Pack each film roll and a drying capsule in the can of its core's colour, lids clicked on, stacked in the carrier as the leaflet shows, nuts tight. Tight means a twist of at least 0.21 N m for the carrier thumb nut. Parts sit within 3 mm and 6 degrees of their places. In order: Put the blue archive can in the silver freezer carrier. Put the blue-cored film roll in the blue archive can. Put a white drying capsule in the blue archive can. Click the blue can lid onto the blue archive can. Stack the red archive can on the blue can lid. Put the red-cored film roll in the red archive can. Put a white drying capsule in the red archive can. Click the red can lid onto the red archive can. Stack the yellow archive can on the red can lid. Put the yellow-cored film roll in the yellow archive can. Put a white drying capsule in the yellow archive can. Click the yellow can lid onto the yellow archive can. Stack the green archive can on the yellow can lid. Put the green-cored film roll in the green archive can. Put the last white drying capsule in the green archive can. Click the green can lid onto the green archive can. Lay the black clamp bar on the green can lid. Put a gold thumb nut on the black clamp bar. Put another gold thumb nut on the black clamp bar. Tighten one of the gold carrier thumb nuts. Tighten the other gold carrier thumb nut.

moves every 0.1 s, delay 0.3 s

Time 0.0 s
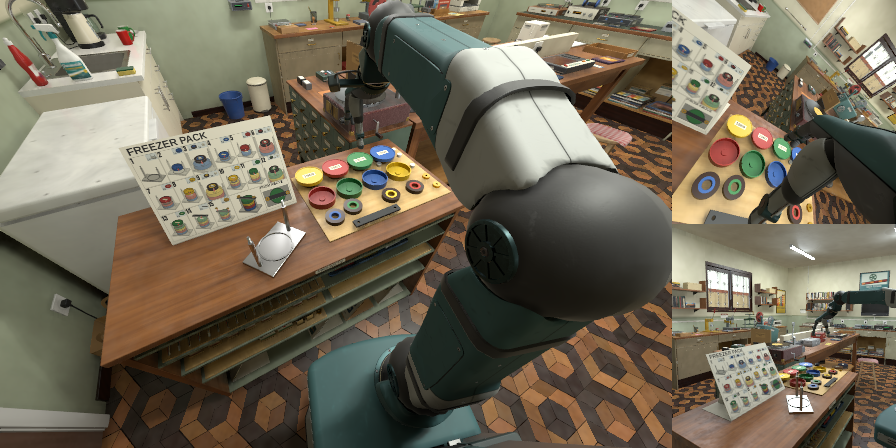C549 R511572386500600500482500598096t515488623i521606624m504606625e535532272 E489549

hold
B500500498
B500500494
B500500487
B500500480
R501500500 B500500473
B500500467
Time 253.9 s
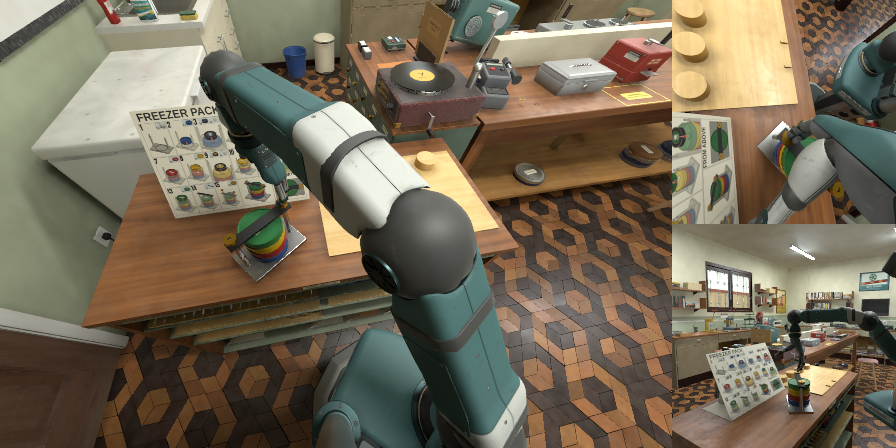C556 R456602351455581537562559448096t515480618i521614620m505614621e517548276 E530556

R494498482501447501500m500495501
R498499480501445501500m501488503
R502500480500445501500m501488503
R506500481500445500500t502500500m501492502
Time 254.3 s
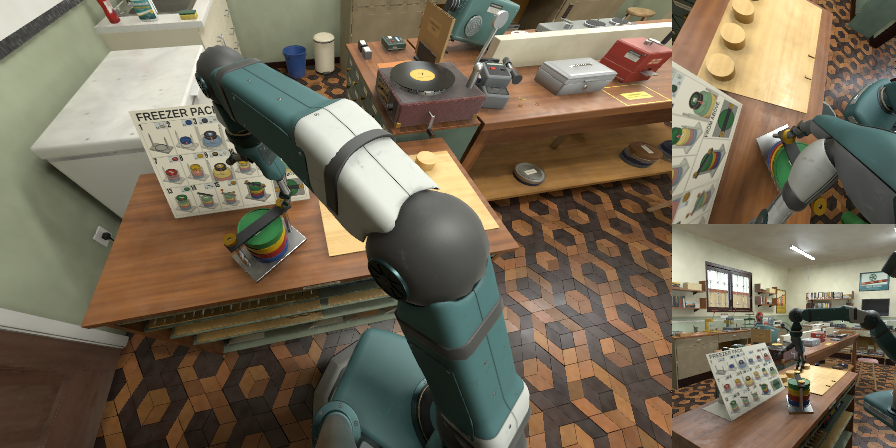C556 R453600345442580514578560481096t515480618i521614620m503629617e518546273 E530556

R510500483500445500500
R514500485500445500500
R517500488500445500500
R518500491500445500500
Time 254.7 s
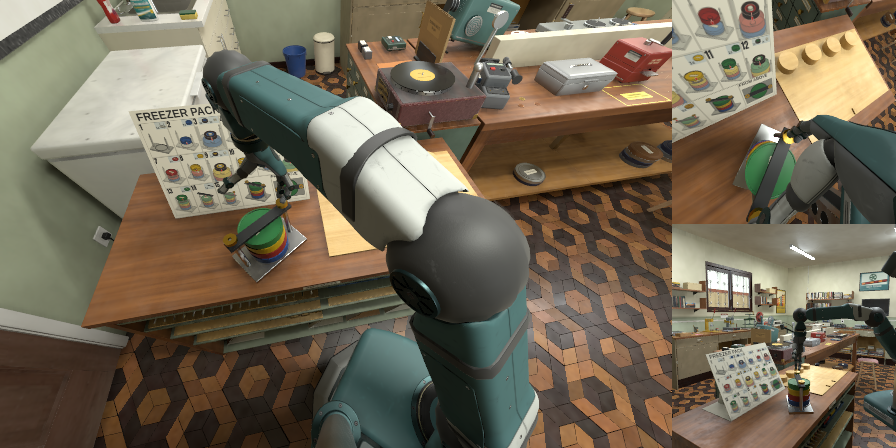C556 R454600335451580466566560546096t516480618i521614620m504615620e521543269 E530556

R519500496500445500500
R520500500500444500500
R520500504500445500500t499500500
R519500508500445500500
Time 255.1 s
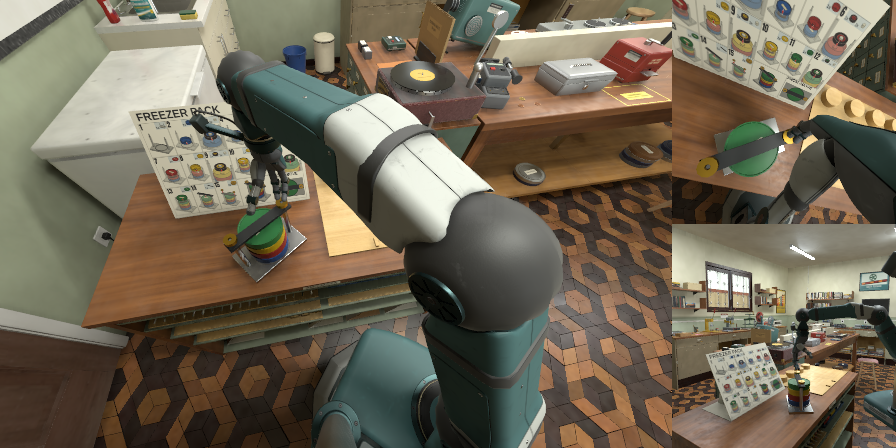C556 R463600329493580440509560579096t517480618i521614620m504615621e524541268 E530556

R516500512500444500500t499500500
R514501515500445500500t499500500
R510501517500445499500
R507500519500445499500
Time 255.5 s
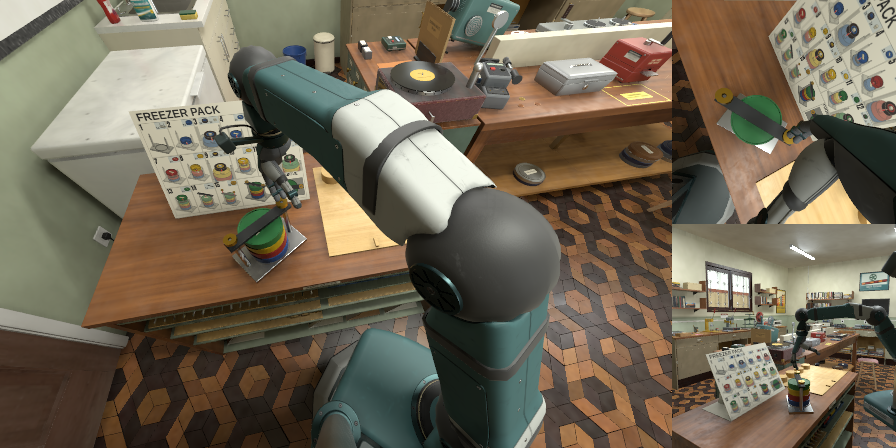C556 R474600332540580456447560560096t516480618i521614620m504615621e525541269 E530556

R502500520500445500500
R498500520500444500500
R493501518500444500500
R490500517500445500500
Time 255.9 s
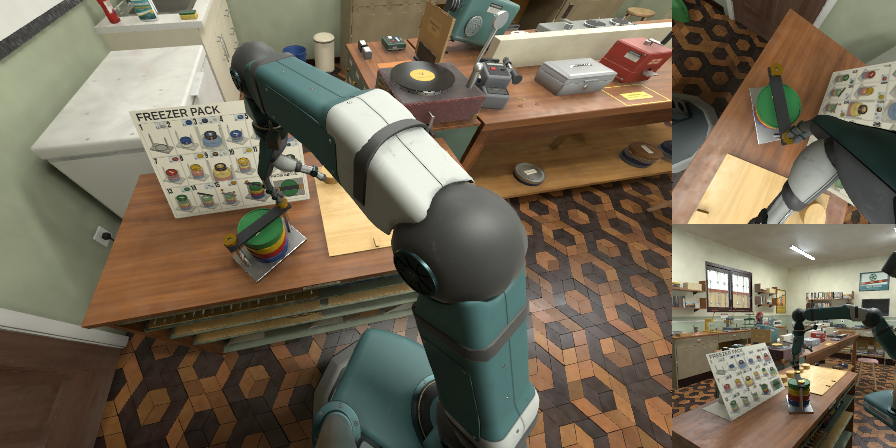C556 R478600342560580500420560500096t515480618i521614620m504615621e523544273 E530556

R487500515500445500500
R484500512500445500500
R481500507500445500500
R480500503500445500500
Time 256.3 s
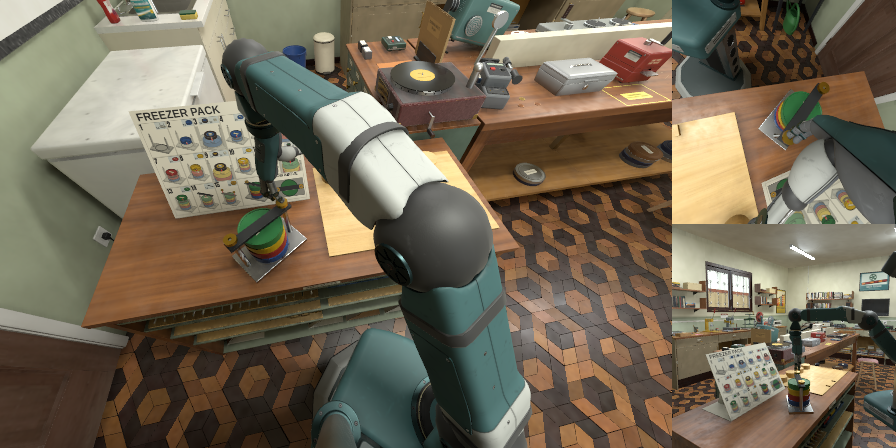C556 R474600352540580545447560440096t515480618i521614620m504615621e520547276 E530556

R480500499500444500500
R482501497500448500500
R489508497500469500500
R498514499500493500500
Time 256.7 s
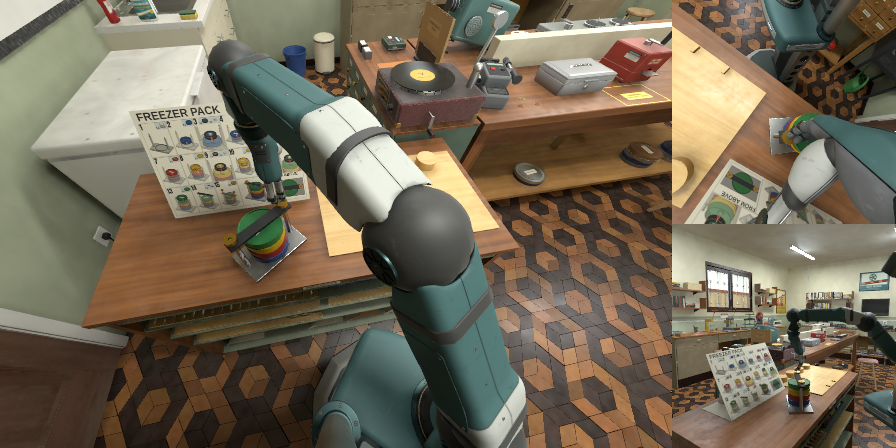C556 R464600355493580560510560421096t515480618i521614620m504615621e517549277 E530556

R508510502500522500500
R515509506501545500500m500503500
R519508505501554501500i500504498m500505500
R520508501502556501500i500505498m501506500
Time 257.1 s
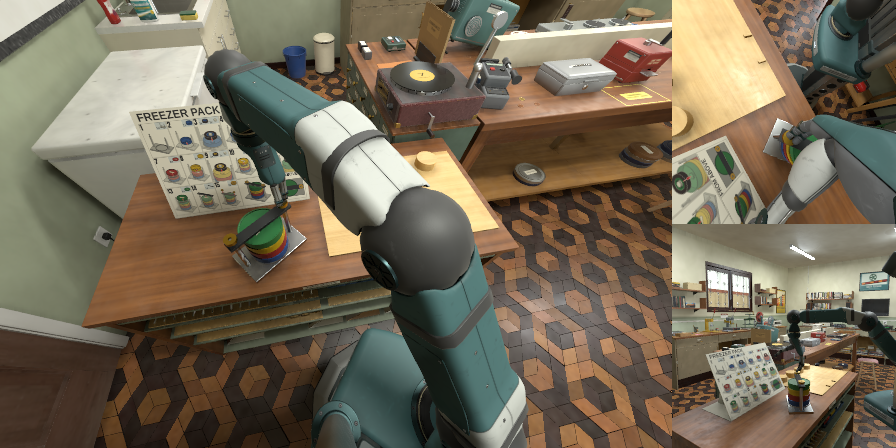C556 R460602354474580554535559428096t515480618i521611621m504611621e517548277 E530556

R520508497501557501500i501506497m501507499
R519508493501557501500i501507497m502508499
R517508489501556501500m502508499
R514508486500556500500i501507497m502509499
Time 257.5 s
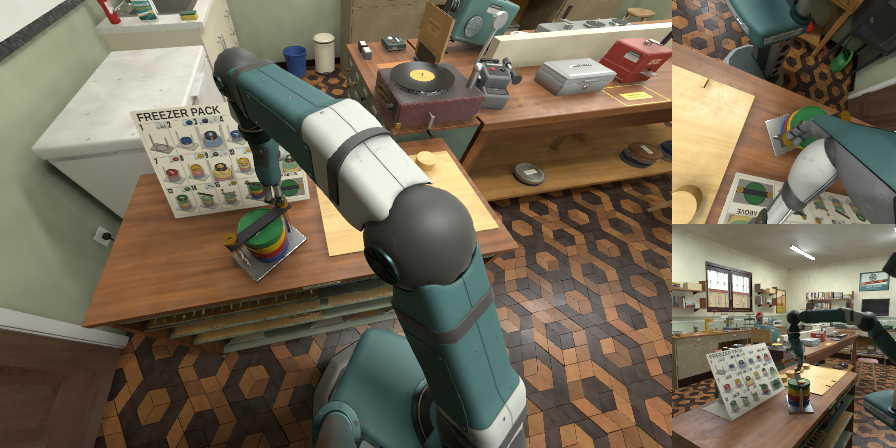C556 R470602354521580556473560425096t515480618i520610621m503610621e518549278 E530556

R510509483499556500500i502507497
R506509481499556500500i501507497m502509499
R502509480498556499500i501507497
R498508480498556499500i501508497m502509499
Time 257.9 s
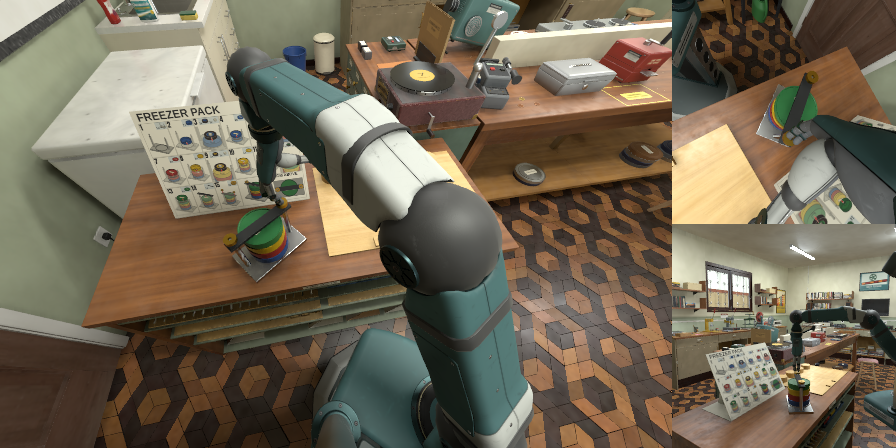C556 R477602347556580523425560471096t515480618i521612620m504612620e521546276 E530556

R493508481498556499500m502510499
R489508483497557499500
R484508486496556499500
R482508489496556499500i500503499m501510499
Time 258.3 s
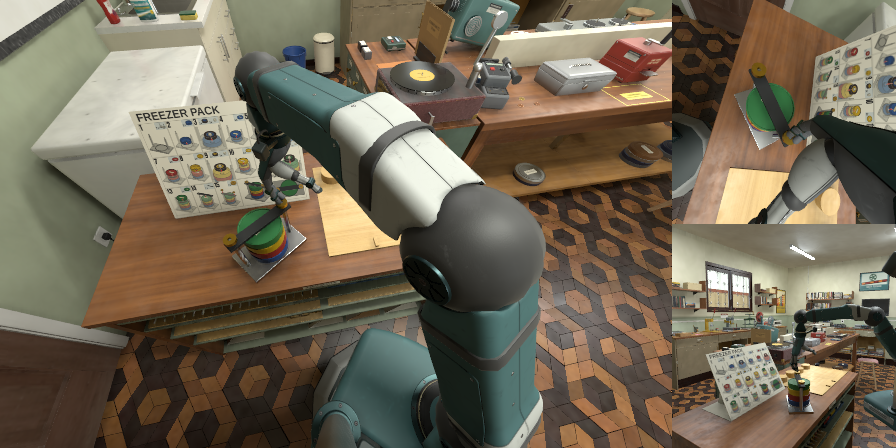C556 R476603336552581475428558538096t515480618i522614619m504613620e524542271 E530556

R480508493496556498500i500502499
R479509497496556498500
R479509501497556499500i499496501
R480509505497556499500i499495502m503511498
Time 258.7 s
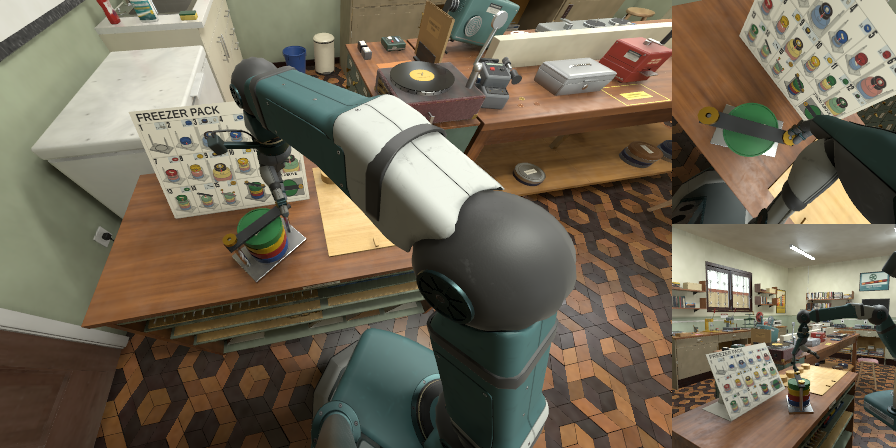C556 R468602330513582444479558579096t515480618i522619618m504613621e525540268 E530556

R482510509497556498500m503511498
R483510513497556499500i500498501
R486510516498556499500m502512498
R490510518499556499500m501512498
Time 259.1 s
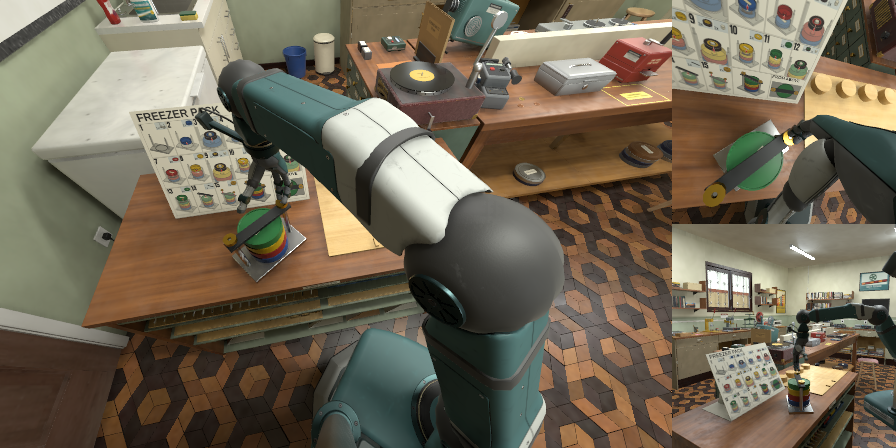C556 R458602332465580452544560567096t515480618i521615619m504613621e524541268 E530556

R494510520500556500500
R498510521500557500500
R503510521501557500500m499513497
R505509519501552501500
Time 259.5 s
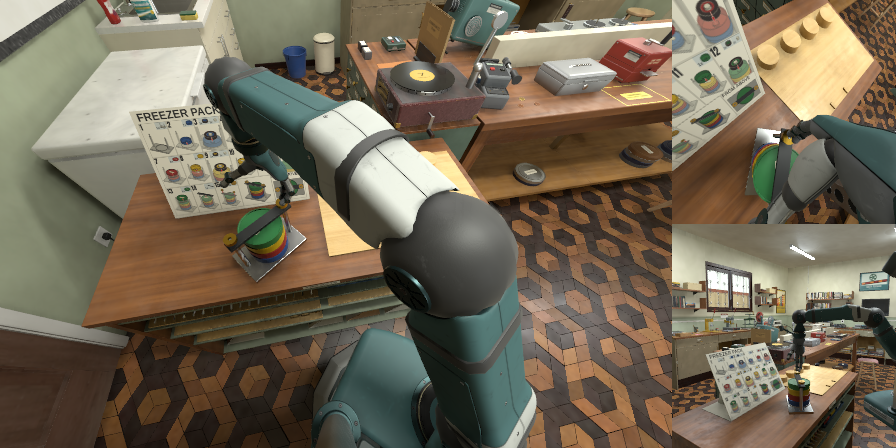C556 R453602341441580492579560510096t515480618i521614619m506613621e520544271 E530556

R504509513502533501500m498515496
hold
R499509503502503502500
Rm499515495
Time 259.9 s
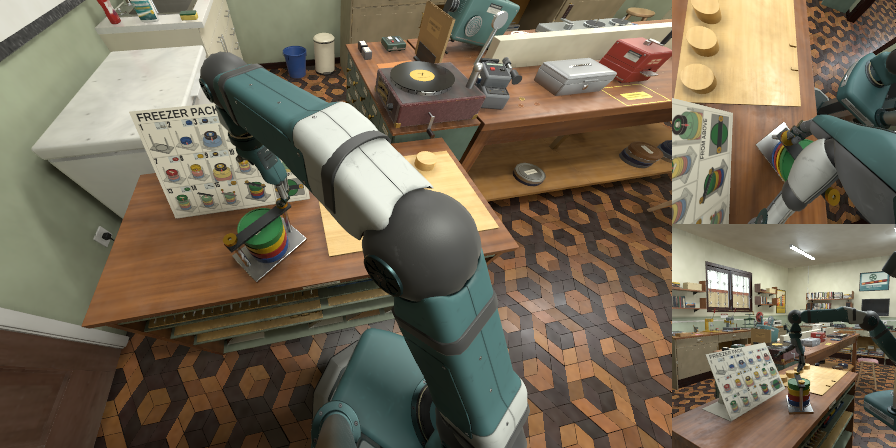C556 R455602350453581534565558451096t515480618i521614619m505612622e517547275 E530556

Rm498516495
R498508502
R498501502m498517495
R498494501502497501500
R496493493501477501500
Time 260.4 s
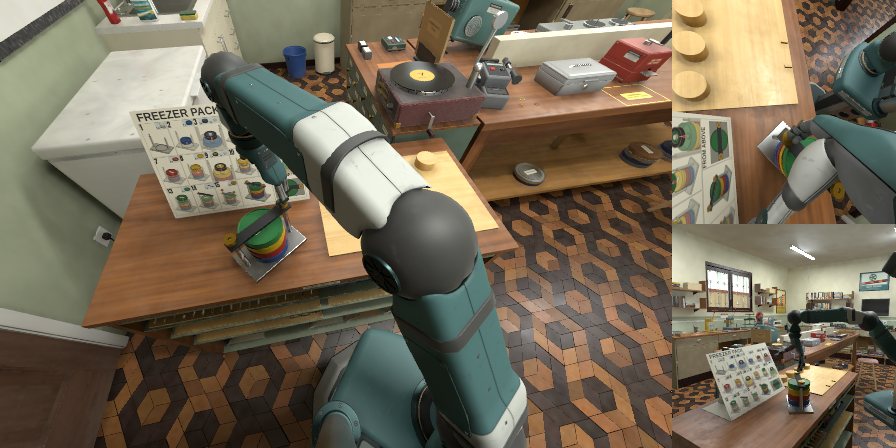C556 R456603350454581537563559448096t515480618i521614619m505613621e517548276 E530556

R493495485501456501500m499507497
R494498481501447501500m501491503
R497499481501445501500m501487504
R502500480500445500500m501488504
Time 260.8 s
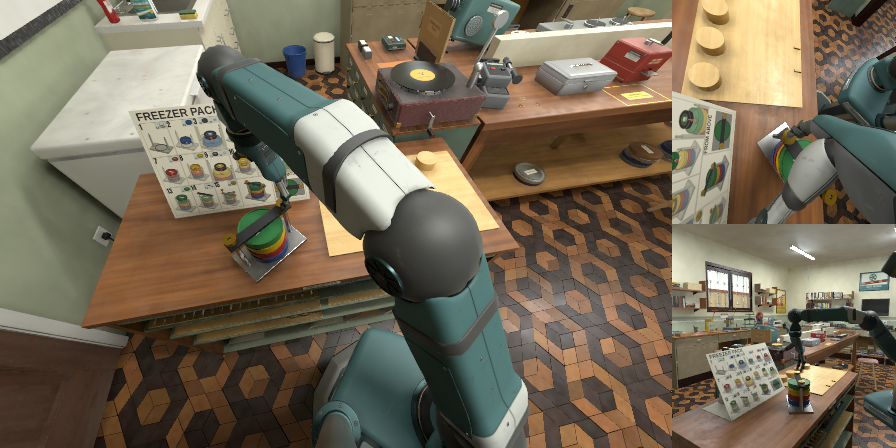C556 R454600348446581525573559465096t515480618i521614619m503629616e517547274 E530556

R506500481500445500500t502500500
R510500483500445500500m500497501
R514500485500445500500
R517500488500444500500t499500500
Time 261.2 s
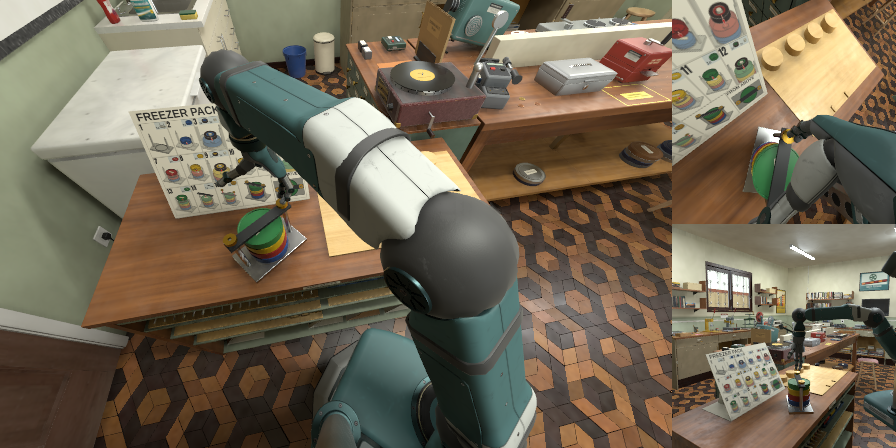C556 R453600337445580476574560531096t515479618i521614619m504616620e520543270 E530556

R518500491500445500500t498500500
R519501495500445500500
R520500500500445500500
R520500505500445500500
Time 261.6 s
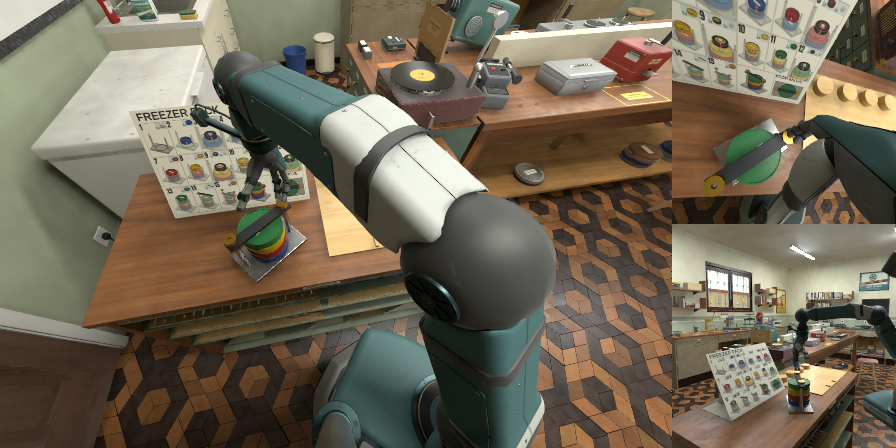C556 R461600330481580443526560576096t516480618i521614619m504614621e524541268 E530556

R519500508500444500500
R517500511500444500500
R514500515500445500500
R510501518500445500500
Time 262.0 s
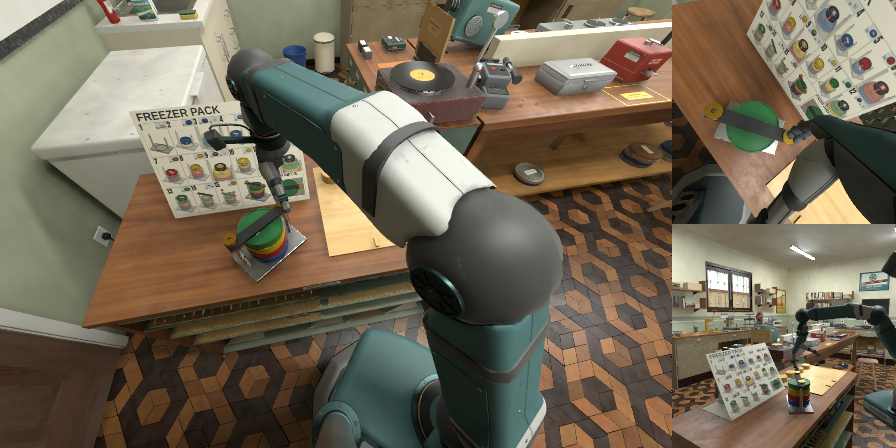C556 R471600331530580448460560570096t515480618i521614619m504614621e525541269 E530556

R506501519500445500500
R502500519500445499500
R498500520500445499500
R493501519500445500500
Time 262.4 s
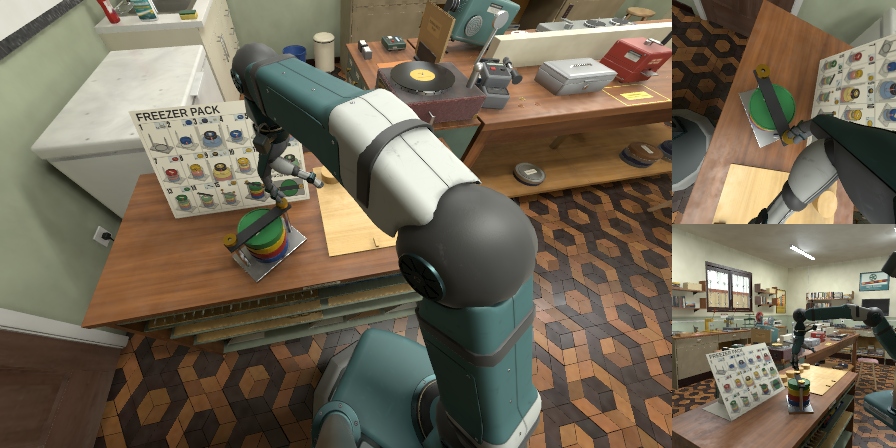C556 R478600339559580488422560517096t515480618i521614619m504614621e524543272 E530556

R490500517500444500500
R487500514500444500500
R484500512500445500500
R482500508500445500500
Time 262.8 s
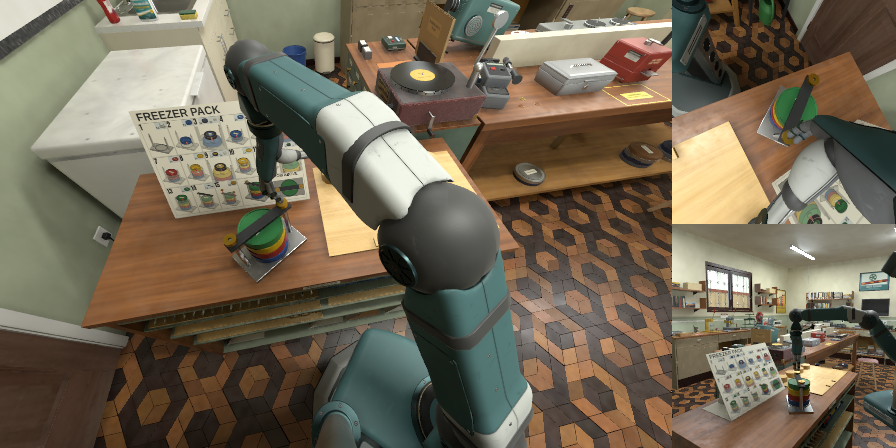C556 R476600350548580536436560453096t515480618i521614619m504614621e521546276 E530556

R480500504500445500500
R480500499500445500500
R482501496500449500500
R489508497500468500500
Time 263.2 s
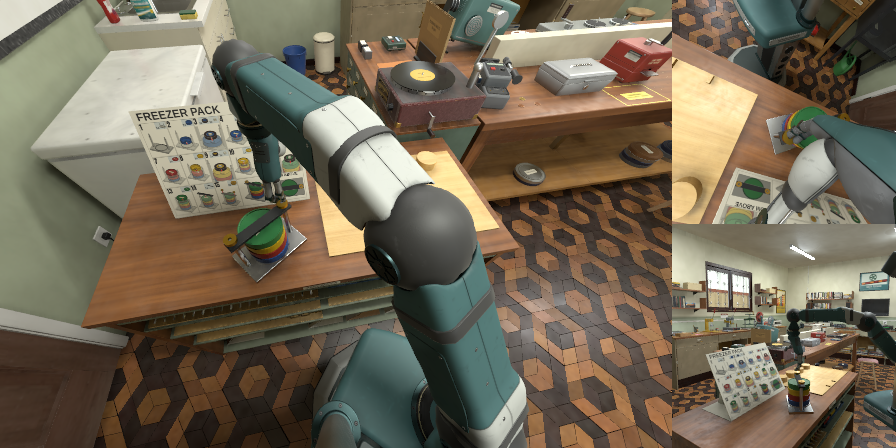C556 R467600355505580560493560420096t515480618i521614619m504614621e518548277 E530556

R498514499500492500500
R508510502500522500500
R515508506501545501500m501503500
R519508504501555501500m501505499
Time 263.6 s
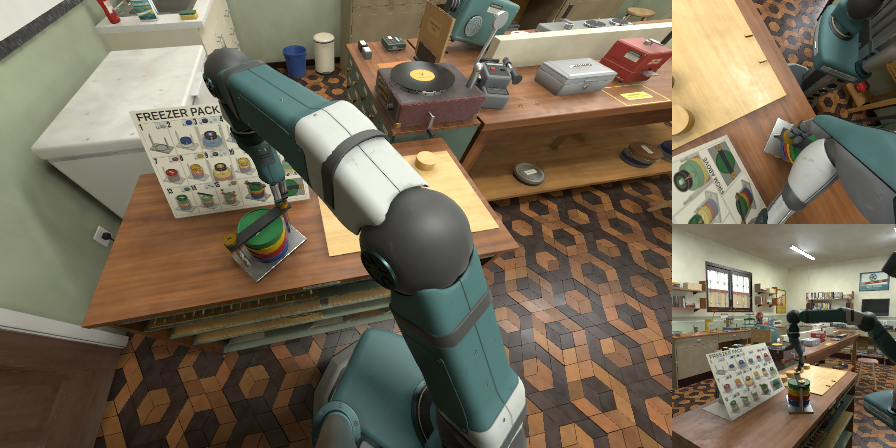C556 R459602354471580552539560430096t515480618i521614620m504613621e517548277 E530556

R520508501501557501500i500505498m501506499
R519508497501556501500m502507499
R519508493501556501500i500507497m502508499
R517508489501556501500i500508497
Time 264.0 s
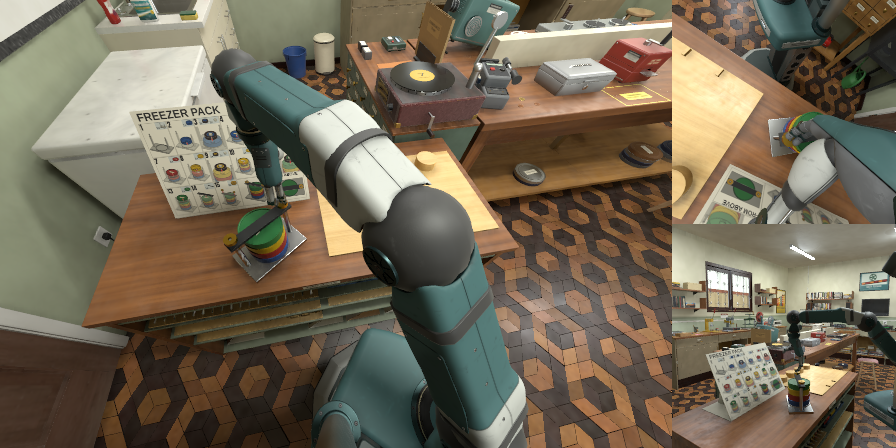C556 R467603354509580559489560420096t515480618i521609621m503610621e517549278 E530556

R514508486500556500500m503508500
R510508483499556500500i501508497m503508500
R506509481499556500500i501508497m503508500
R501509480499556500500i500507496
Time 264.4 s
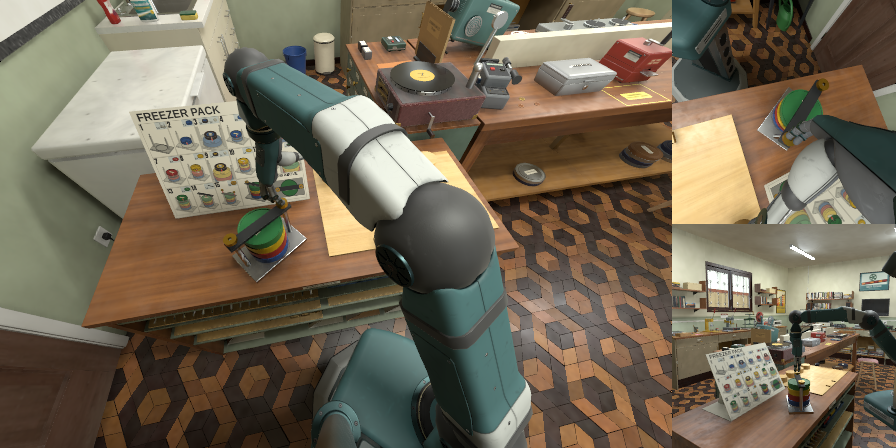C556 R476603349550580534433560456096t515480618i521611621m503612620e520547276 E530556

R497509480498556499500i500507496m503508499
R492509481497556499500m502509499
R489508483497556499500
R486508486496556499500
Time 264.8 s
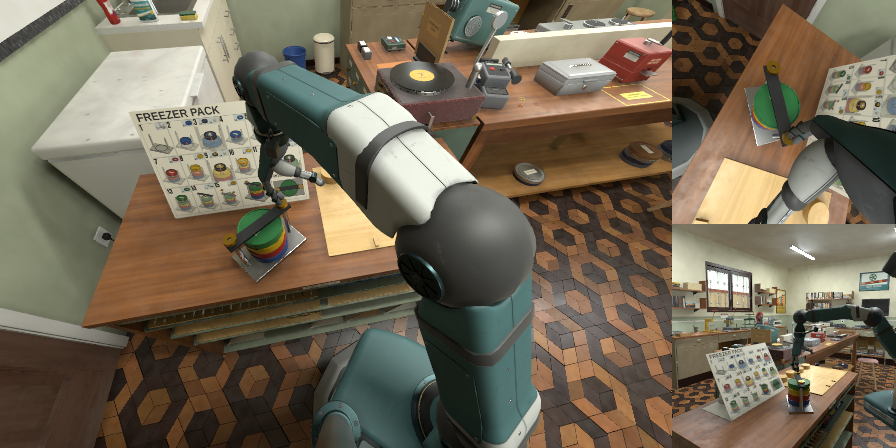C556 R477603339557581486422558522096t515480618i522614620m504613621e523543272 E530556

R483508489496556498500i500502499
R481508493496557498500i500499501m502509498
R480508496496556498500i500496502
R479508500496556498500i500495502
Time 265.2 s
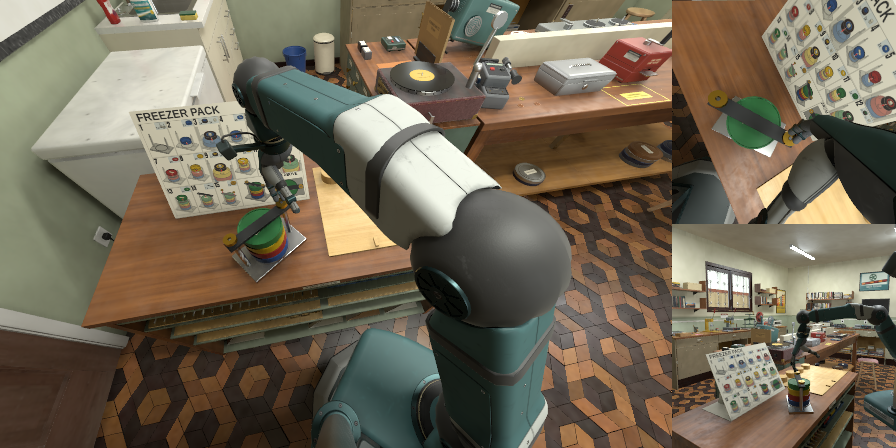C556 R470603331525582449463557573096t515480618i522619617m504614621e525540269 E530556

R480509505497556499500i500496502
R482509510497556499500
R483509513497556499500m502507498
R486510516498557499500
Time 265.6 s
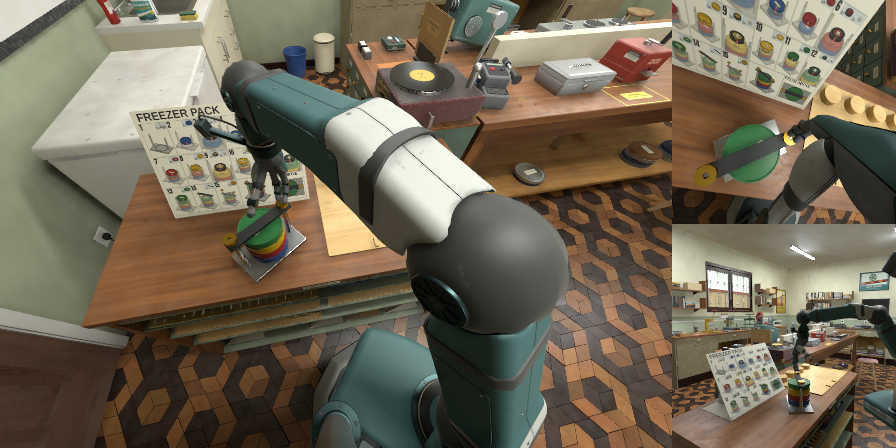C556 R460602331476581446529559575096t515479618i521615619m504615621e524540268 E530556

R490510518499557499500m501507499
R495509520499556500500m500507499
R498509521500556500500
R503509520500557500500i498501499m499507499
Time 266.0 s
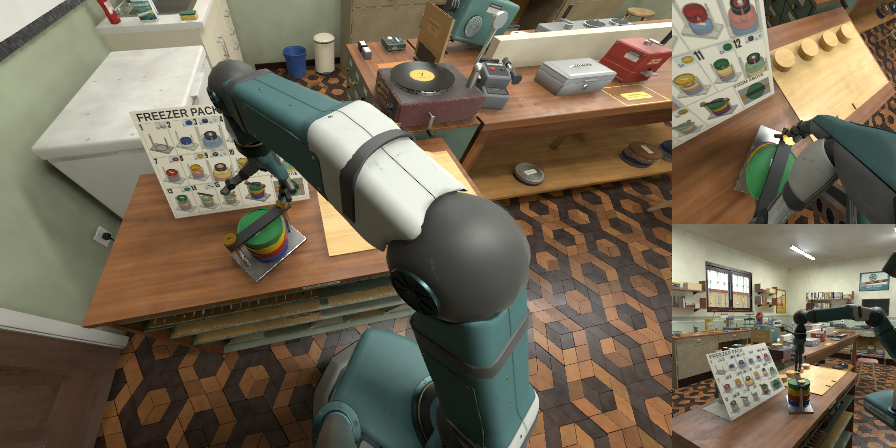C556 R453603338443580480575560527096t515480618i522613620m506615620e521543270 E530556

R506509519501553501500m498507499
R504508512501533501500i498502499
R501508505501513501500m498509498
Ri499503499m498509498
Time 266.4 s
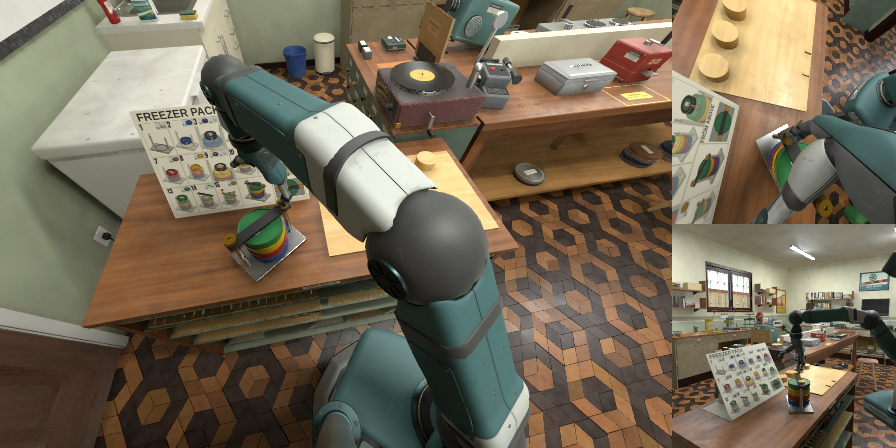C556 R454603348448581527571559461096t515480618i522612620m506613621e518546274 E530556

R498508502502501502500m497509498
hold
Ri499504498m497509498
R498507502
R498500502i500504498
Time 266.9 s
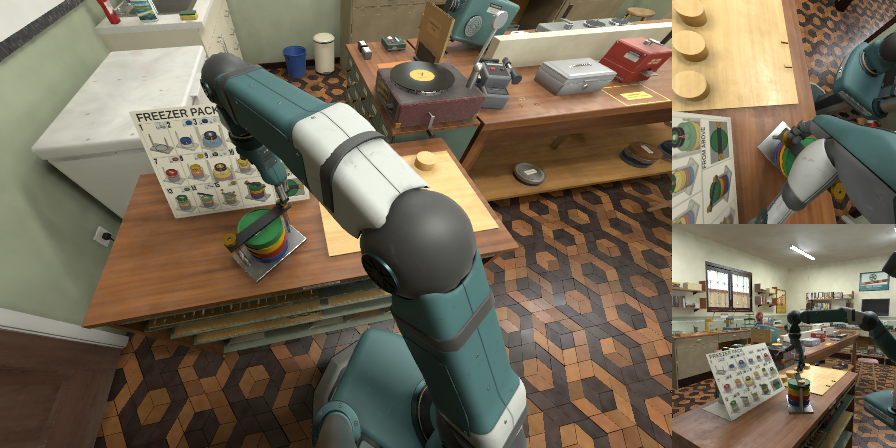C556 R456603351455581537563558449096t515480618i521612620m505614621e516548276 E530556

R498493500502497502500m497509498
R495492492502478502500i501500500m497508498
R493495485501457501500i501498501m499500500
R494498482500447501500m502494501
R497500481500445501500m502492502
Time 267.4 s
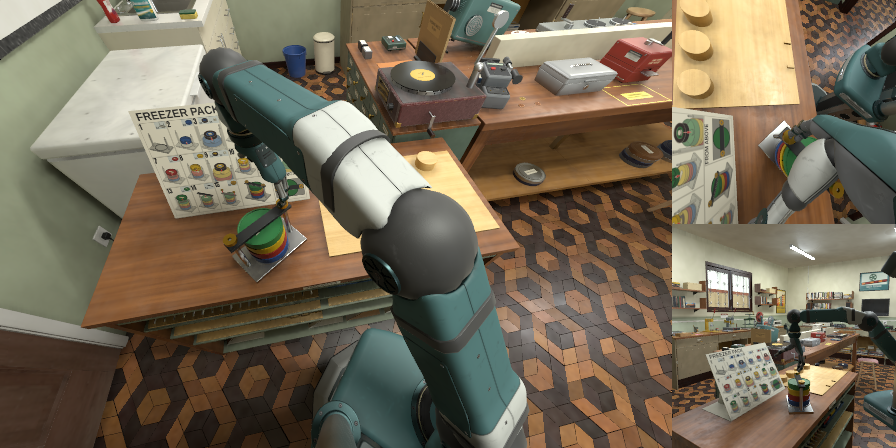C556 R455601350451580534566559454096t515480618i520616618m502621619e517548275 E530556

R502500480500445501500
R506500480500445500500t501500500
R510500483500444500500
R514500485500445500500
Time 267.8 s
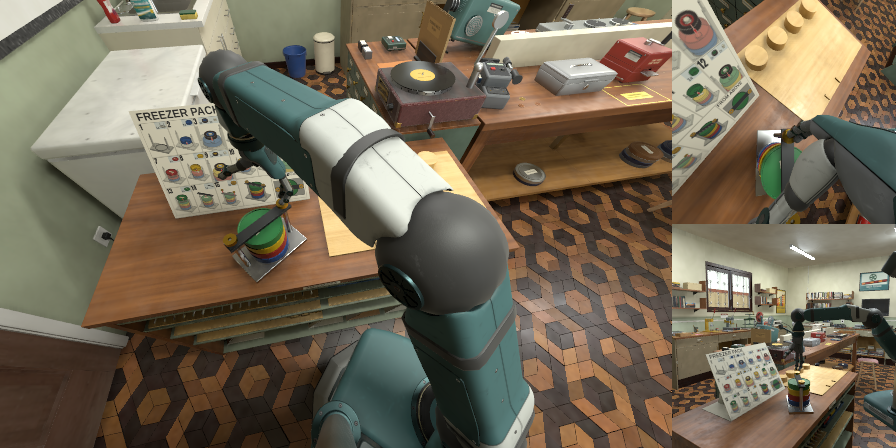C556 R452600340441580489579560514096t515479618i521614619m503616620e519544271 E530556

R517500488500445500500t499500500
R518500491500445500500t499500500
R519500496500445500500
R521500500500445500500
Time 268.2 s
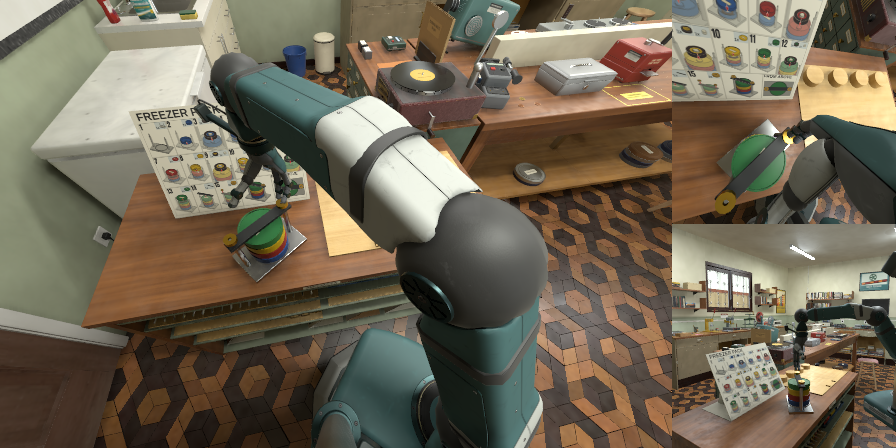C556 R458600331469580448541560569096t516479618i521614619m504615621e523541268 E530556

R520500504500445500500
R519500508500444500500
R516500512500445500500
R514500515500445500500
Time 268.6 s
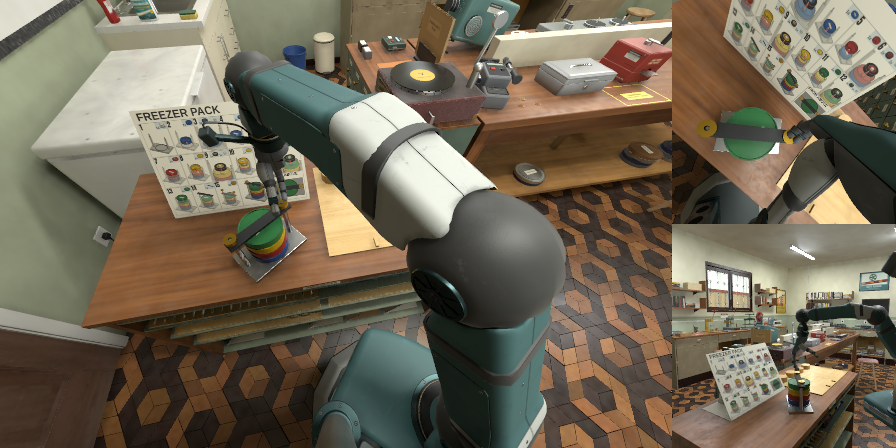C556 R469601330518580443476560576096t515480618i521614619m504615621e525541268 E530556

R510501517500445500500
R506500519500445500500
R502500520500445499500
R498501520500445499500
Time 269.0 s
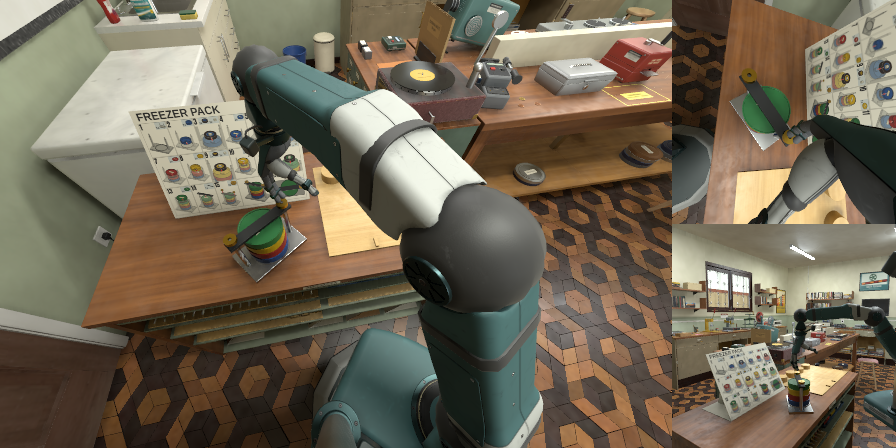C556 R477600337555580476427560533096t515480618i521614619m504615621e524542271 E530556

R494501518500444500500
R490500517500444500500
R486500514500445500500
R484500512500445500500
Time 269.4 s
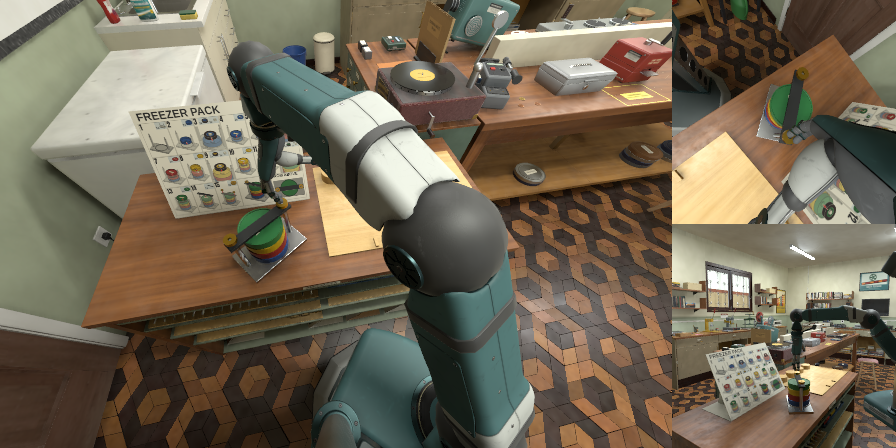C556 R477601347555580525427560467096t515480618i521614619m504615621e522545275 E530556

R482500508500445500500
R481500504500445500500
R480500499500445500500
R481501496500448500500
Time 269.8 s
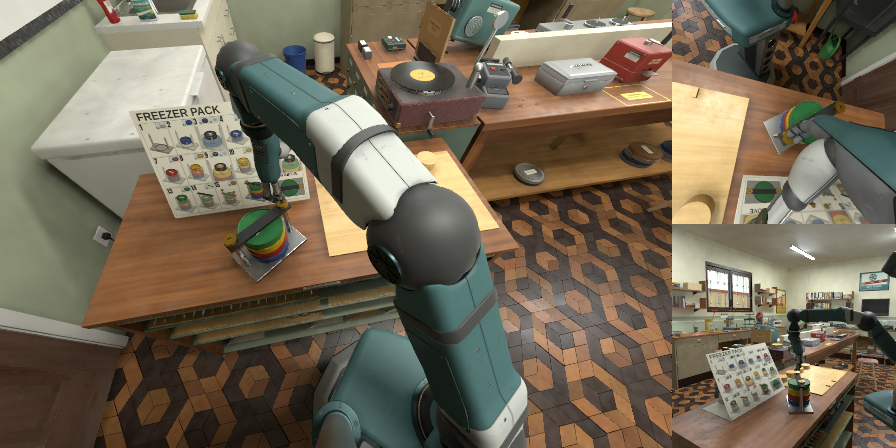C556 R470601355518580558477560424096t515480618i521614619m504615621e518548277 E530556

R489508496500468500500
R498514499500493500500
R508510503501522500500
R515509506501545500500m501503500
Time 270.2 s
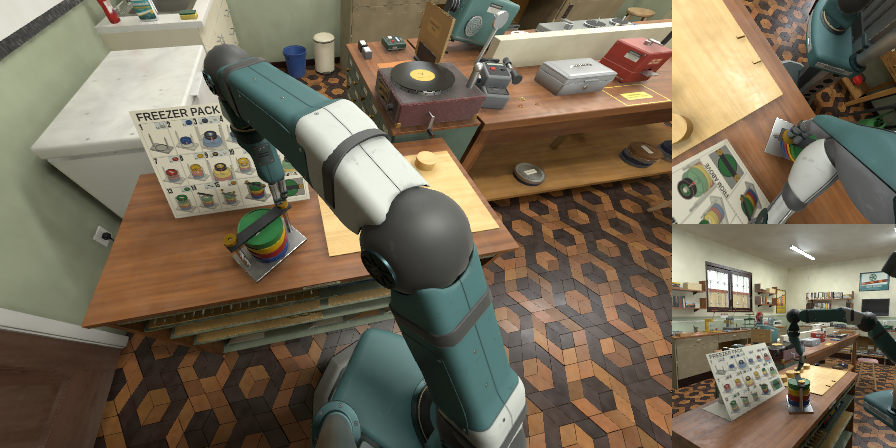C556 R460601354472580553537560429096t515480618i521614619m504615621e517548277 E530556

R519508505501555501500m501505499
R520508502502556501500i500504499m502506499
R520508497501556501500i500505498m502507499
R519508493501556501500m502507500
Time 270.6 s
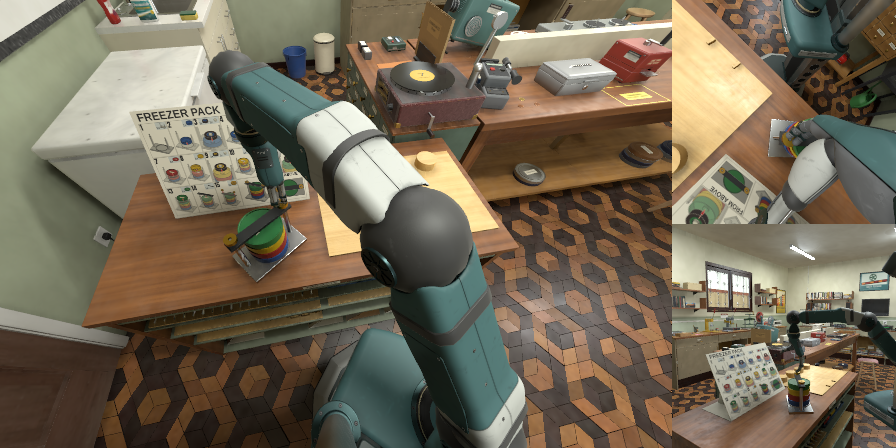C556 R465603355497581559506559420096t515480618i521611621m503610621e517549277 E530556

R517508489501557501500i500506497m503508499
R514509486500556500500i500507497
R510509483499556500500m503508499
R506509481499556500500m504508500
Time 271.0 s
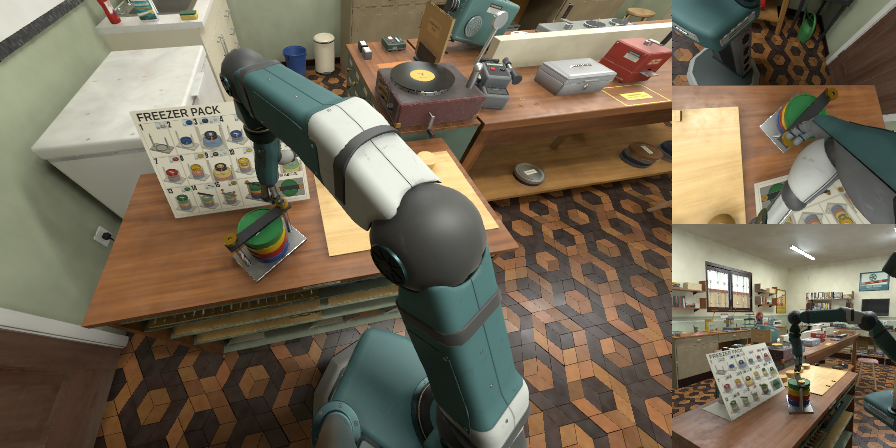C556 R474603351542580543444560443096t515480618i521611621m503612621e519547277 E530556

R502509480499556500500i500507497
R498509480498556499500m504508500
R493509482497556499500
R489508483496556499500m503509499
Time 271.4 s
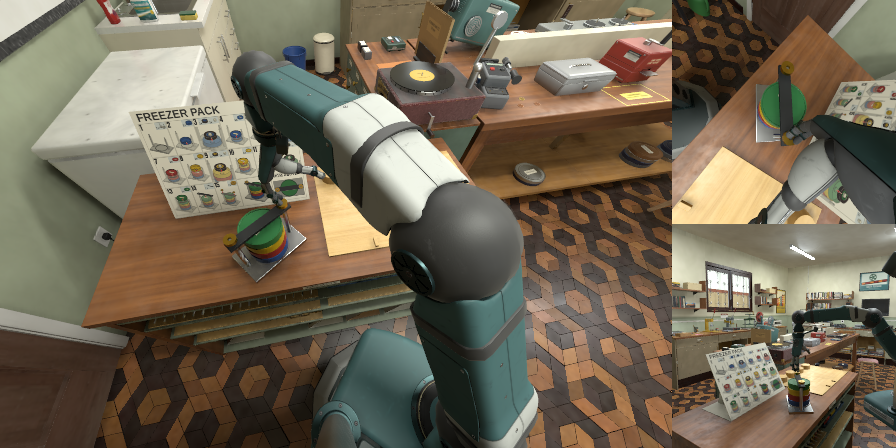C556 R477603341559581498419559505096t515480618i522613620m504613620e522544274 E530556

R485508485496556498500
R483508488496556498500i499502499
R481508492496556498500i499500500m503510498
R479509496496556498500i500497501
